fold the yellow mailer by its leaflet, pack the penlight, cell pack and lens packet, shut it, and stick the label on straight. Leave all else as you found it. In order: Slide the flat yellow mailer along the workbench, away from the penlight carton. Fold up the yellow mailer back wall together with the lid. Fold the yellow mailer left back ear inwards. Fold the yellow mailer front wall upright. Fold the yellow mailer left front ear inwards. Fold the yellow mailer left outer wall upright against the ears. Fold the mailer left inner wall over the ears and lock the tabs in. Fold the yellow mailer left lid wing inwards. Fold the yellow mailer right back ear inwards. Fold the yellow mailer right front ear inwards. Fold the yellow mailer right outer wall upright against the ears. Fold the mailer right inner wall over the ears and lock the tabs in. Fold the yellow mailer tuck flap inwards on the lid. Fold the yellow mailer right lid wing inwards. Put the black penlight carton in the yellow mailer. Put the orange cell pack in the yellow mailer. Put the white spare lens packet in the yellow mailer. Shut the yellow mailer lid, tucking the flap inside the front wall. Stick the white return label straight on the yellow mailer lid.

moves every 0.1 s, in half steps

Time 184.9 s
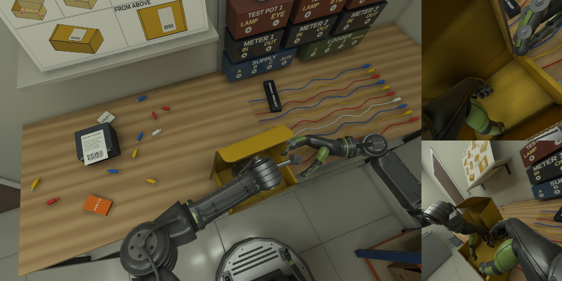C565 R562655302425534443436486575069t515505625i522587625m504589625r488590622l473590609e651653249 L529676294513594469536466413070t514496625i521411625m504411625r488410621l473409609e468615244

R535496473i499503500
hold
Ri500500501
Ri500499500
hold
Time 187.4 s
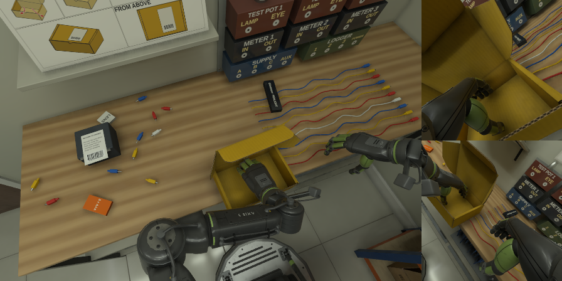C565 R595654304494600495432499574070t515505625i521589625m504589625r488590622l473590609e679620251 L531676299491597521537523410070t515496625i521410625m504411625r488410621l473409609e473619246

R508500497510500486500 L488498528
L484500536
L481498538
L481498538
L482498540503500500500e501490504
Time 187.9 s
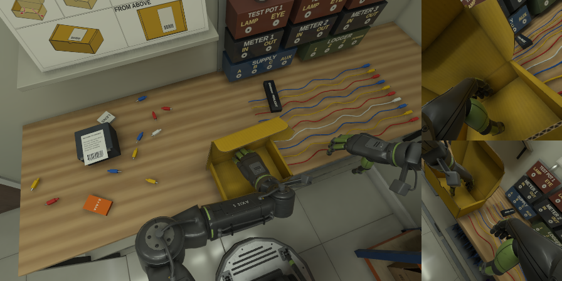C565 R596654304500600499432500574070t515505625i521589625m504589625r488590622l473590609e679619251 L527676309491597521537523410070t515496625i521410625m504411625r488410621l473409609e473617246

L486494529500500500500
L498482501496500498500m500500501
L508464477492500496500
R500496497 L510442469487500495500
L507426468483500493500e486458505
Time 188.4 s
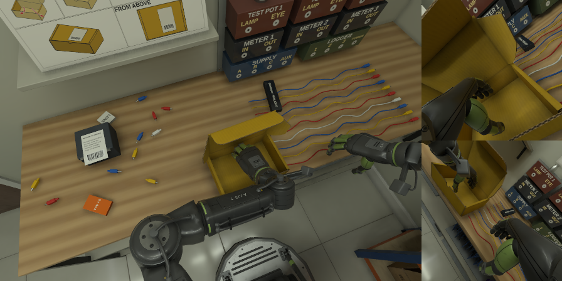C565 R596654304500600499432500574070t515505625i521589625m504589625r488590622l473590609e679619251 L527671309493598517538519409070t515496625i521410625m504411626r488410621l473409609e471613247

L500428458480500492500e481456501
L491440443481500494500e471468491
L482460427485500493500e465478481
L479478429489500495500e464490477
L487490458493500497500
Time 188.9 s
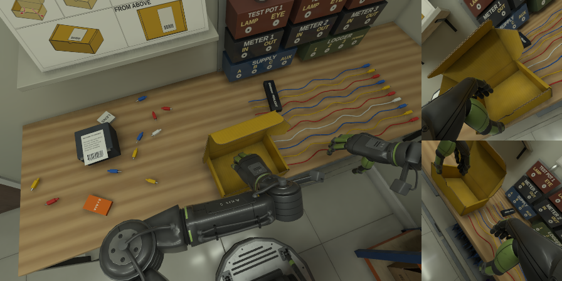C565 R596654304500600499432500574070t515505625i521589625m504589625r488590622l473590609e679619251 L525656293500600501538502408070t515496625i521410625m504411626r488410621l473409609e463605244

hold
hold
hold
L498498497
hold
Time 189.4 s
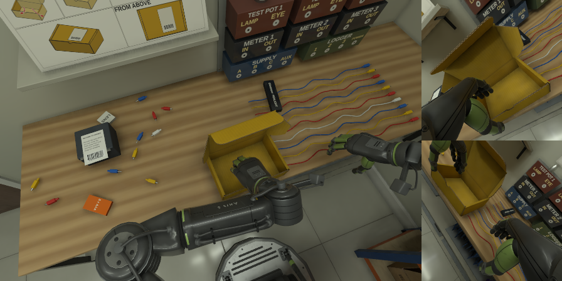C565 R597654304500600499432500574070t515505625i521589625m504589625r488590622l473590609e679619251 L525655291500600500538500408070t515496625i521410625m504411626r488410621l473409609e462605243

R497496495
hold
hold
R505500531502486499500i500499500m500499500r500499500l499500500 L468496479500508500500
R509504565502470499500t500502500i500497500 L437496459500518500500
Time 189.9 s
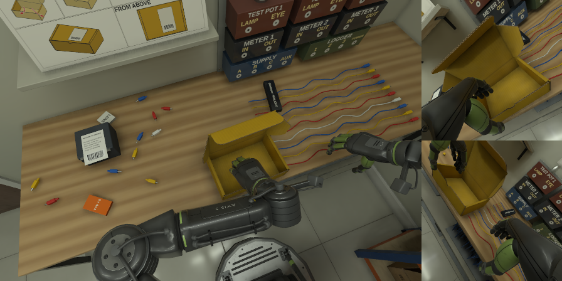C565 R597655307500600500429500571070t515505625i521589625m504589625r488590622l473590609e679619252 L523655289500600500536500407070t515496625i521410625m504411626r488410621l473409609e459605241

R507506579500464500500t501509500i500494501m500497500 L425496453500522500500
R507506579500464500500t500502500i500498500m500499500r500499500 L425494453500520500500e425482416
R508506577500464500500t500498500i500502500 L426494454500520500500e434478410
R510506576500464500500m500501500 L429494455500520500500e440482401
R511506578503464500500 L429494455499520498500e445480392
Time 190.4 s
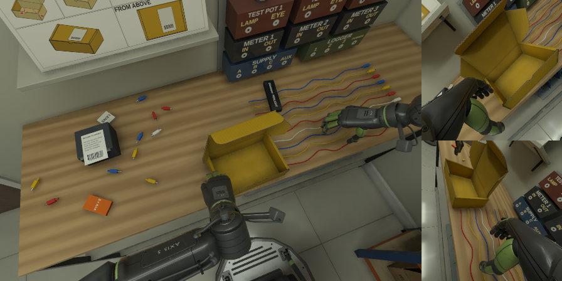C565 R599657329500600499409501543066t515506625i521587625m504588625r488589622l473589609e667625265 L502654277499600500517500401070t515496625i521410625m504411626r488410621l473409609e439600216

R511506578503464500500 L428494453499520498500
R510506576502464499500 L426494454500520500500
R508504570502466499500 L431494458500518500500
R506502543502480499500 L459496473502512499500
R504500512502494499500 L487498489
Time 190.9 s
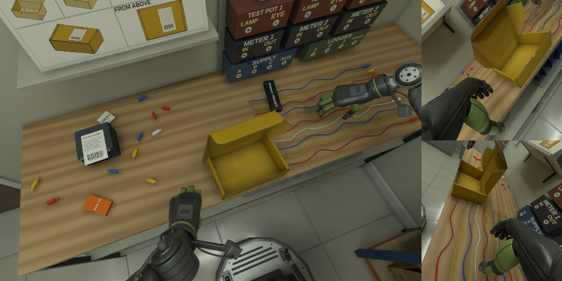C565 R601659348500600499401500514068t515506625i521588625m504588625r488589622l473589609e651624280 L485653267500600500500500400070t515496625i521410625m504411626r488410621l473409609e431596188

hold
hold
R502498499
hold
hold
R500498500
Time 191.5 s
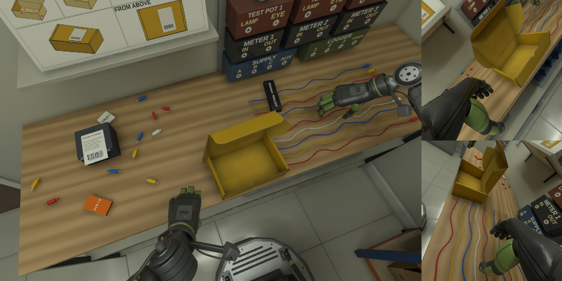C565 R602659348500600500401500514068t515506625i521588625m504588625r488589622l473589609e651624280 L485653266500600500500500400070t515496625i521410625m504411626r488410621l473409609e431596188

hold
hold
hold
B503499504
B513495515
B526489531
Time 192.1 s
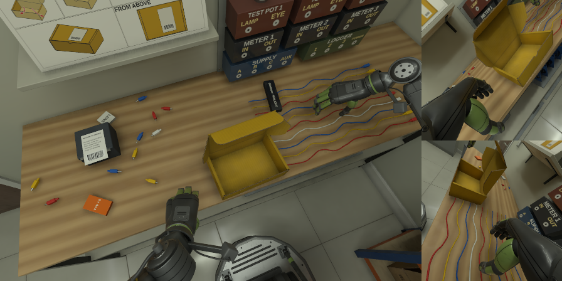C565 R597658352500600501401500511068t515506625i521588625m504588625r488589622l473589609e649624284 L483653266500600501503501400070t515496625i521410625m504411626r488410621l473409609e431596188

B538485544
B545483551
R500504507 B547483554
B544484551
L499496491500500500500 B536487542
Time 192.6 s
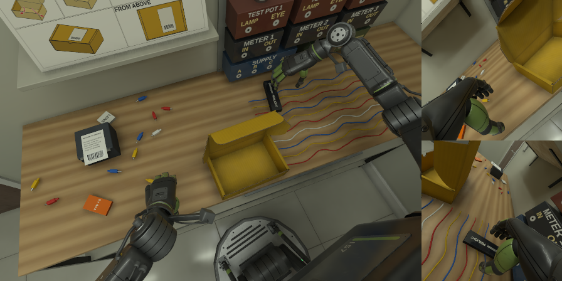C565 R564660383500600499400500491068t515506625i521588625m504588625r488589622l473589609e629624323 L468654277500600500522500402070t515496625i521410625m504411626r488410621l473409609e433596188

B524491528
L502496489 B510496512
hold
hold
hold
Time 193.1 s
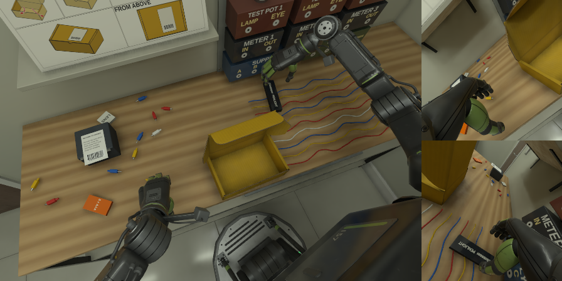C565 R558659385500600500401500488068t515506625i521588625m504588625r488589622l473589609e623624332 L466653276500600500525500403070t515496625i521410625m504411626r488410621l473409609e433596187

hold
hold
hold
hold
hold
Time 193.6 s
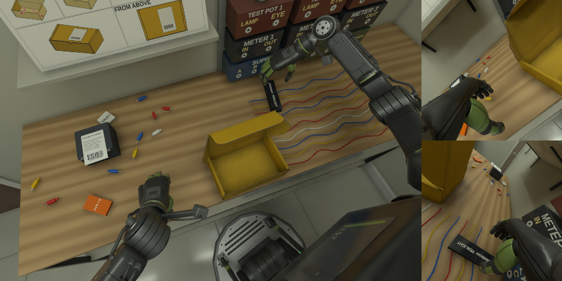C565 R558659386500600500401500488068t515506625i521588625m504588625r488589622l473589609e622624333 L466653277500600500525500403070t515496625i521410625m504411626r488410621l473409609e433596188

R503542493 L500498497
R503586490
R503590490
R502570496
R503550498
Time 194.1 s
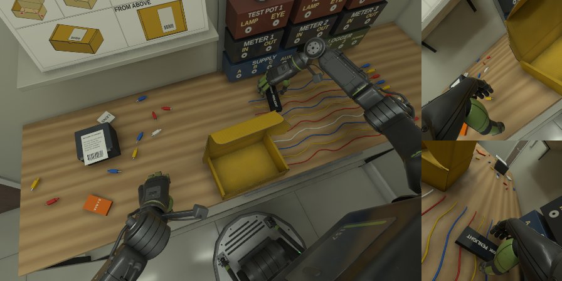C565 R558679385500600500401500488068t515506625i521588625m504588625r488589622l473589609e622631329 L465653278500600500525500403070t515496625i521410625m504411626r488410621l473409609e433596188

R502532496
R500516497
hold
hold
hold
R502500499t500503499i500495500m500495500r500495500l500497500
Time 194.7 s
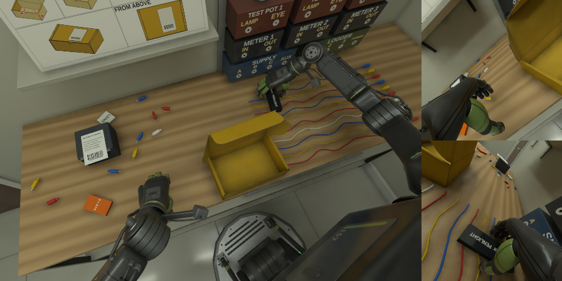C565 R558681385499600500401499488067t515506625i521588625m504587625r488589622l473588609e621632328 L465653277500600500525500403070t515496625i521410625m504411626r488410621l473409609e433596188

R502498499l500497500
Rt500504500i500495500r500495500l500498499
Rt500505500i500495500m500495500r500495500
Rt500506500i500495500m500495500r500495500
Ri500495500m500495500r500495500l499497499
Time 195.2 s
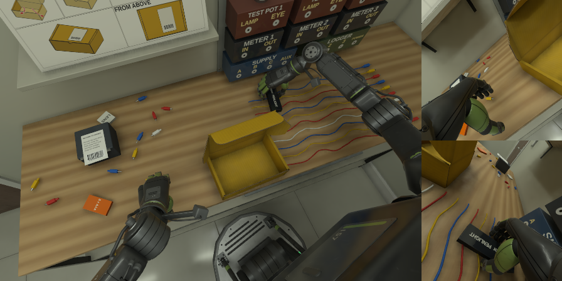C565 R558681385500600500401500488053t515513624i521582625m504579625r488580622l473585609e621632329 L465653277500600500525500403070t515496625i521410625m504411626r488410621l473409609e433596188

Rt500504500i500495500m500495500r500495500l500494500
Rt500504500i500495500m500495500r500495500l500494500
Rt500504500i500495500m500496500r500495500l500494500
Rt500504500i500495500m500496500r500495500l500494500
Rt500504500i500495500m500496500r500495500l500494500
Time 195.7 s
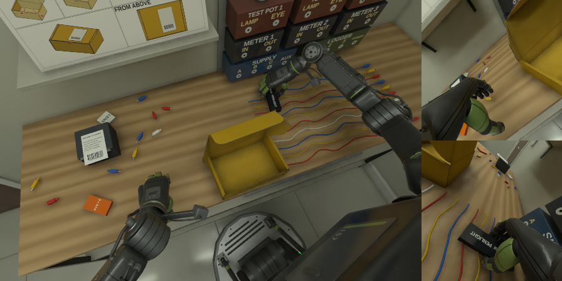C565 R558681385500600500401500488042t515517624i521576625m504573625r488573622l473575609e621632329 L465653277500600500525500403070t515496625i521410625m504411626r488410621l473409609e433596188

Rt500499500i500495500m500496500r500494500l500494500
Ri500495500m500501500r500500499l500495500 L502498499
Ri500495500l500495500
Ri500494500r500502500l500495500
Ri500494500l500495500
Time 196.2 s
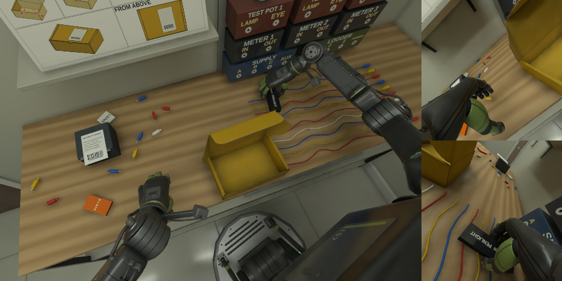C565 R558681385500600500401500488042t515516624i521571626m504573625r488572622l473567609e621632329 L465653277500600500525500403070t515496625i521410625m504411626r488410621l473409609e433596188

Ri500497500l500495500
Rt500509499i500497499m500498500r500499500l500503500
Rt500516498i500494498m500497499r500498499
Rt501521497i500491498m500496499r500497499
R500498497t501517497i500490498m500497499l500499500
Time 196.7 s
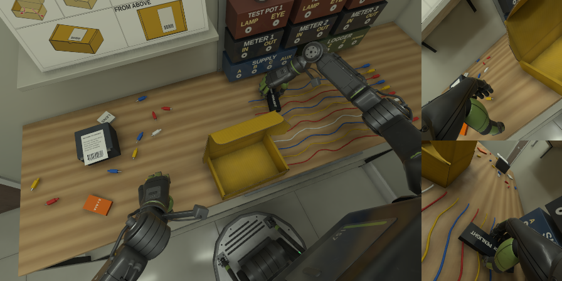C565 R558681385500600500401500488037t515519624i521571626m504572625r487571621l473569609e621632329 L466653277500600500525500403070t515496625i521410625m504411626r488410621l473409609e433596188

Rt501517496i500488497m500495499
Ri499487497l500499500
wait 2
R502492499 Lt500502499i500499500m500498499r500498500l500498499
R502486499
R500474500 Lm500498500
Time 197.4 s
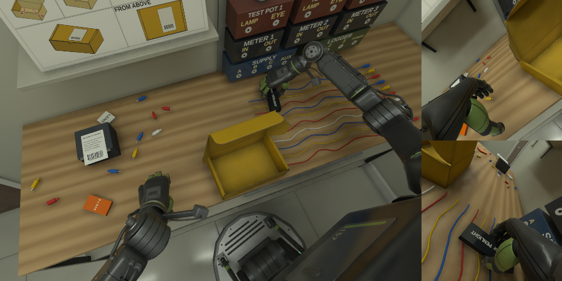C565 R558680385500600500401500488037t516519624i520571625m504571625r487570621l473568609e622632329 L466653277500600500525500403072t514497624i521410625m504410625r488409622l473410609e433596188

R499462498
R500444497
R500430497
R500420500 Lt501500501
R502424499
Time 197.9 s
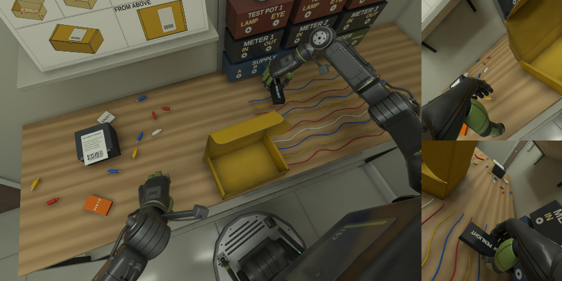C565 R558665385500600500401500488037t516519624i520571625m504571625r487570621l473568609e623627331 L466653277500600500525500403073t515498624i521409625m504408626r488408622l473411609e433596188

R500452497
hold
hold
hold
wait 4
L502498496
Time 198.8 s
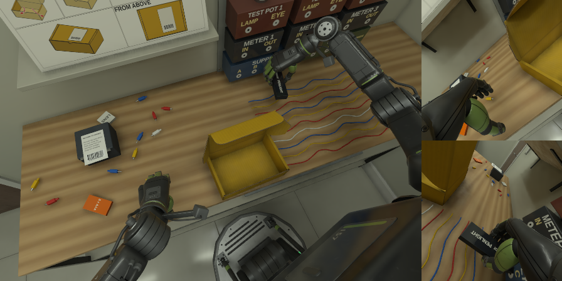C565 R558659385500600500401500488037t516519624i520571625m504571625r487570621l473568609e624625332 L466653277500600500525500403073t515497625i521409625m504408626r488408622l473411609e433596188

hold
L500498497
hold
hold
B498502497
B493507486
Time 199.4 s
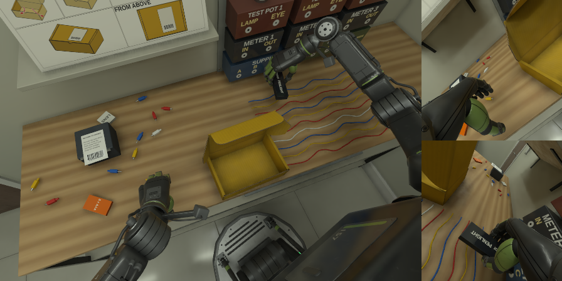C565 R559659385500600500401500489037t516519624i520571625m504571625r487570621l473568609e624625331 L466653278500600500524500403073t515497625i521409625m504408626r488408621l473411609e433596187

B486514472
B480522458
B474528447
B470533438
R498496497 B468536432
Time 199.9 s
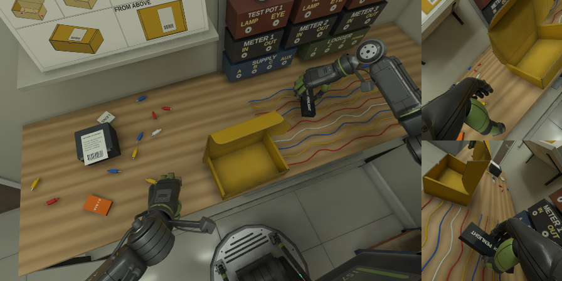C565 R585659362500600500400500508037t516519624i520571625m504571625r487570621l473568609e637625302 L473653275500600500505500400073t515497625i521409625m504408626r488408621l473411609e424596192

B467538429
B467538429
B468535433
B471531440
Rt500518497i500488497 B476527450
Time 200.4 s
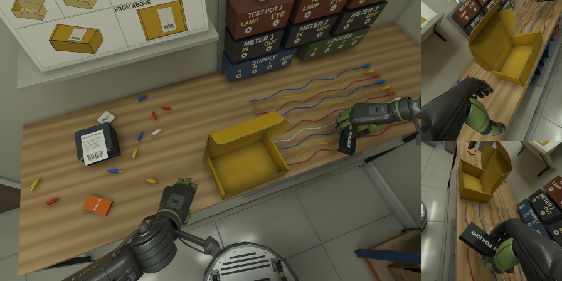C565 R611659328500600500406500533037t516519624i520571625m504571625r487570621l473568609e646625255 L481653271500600500480500402073t515497625i521409625m504408626r488408621l473411609e413596205

B482521461
B488513475
B495505489
hold
hold
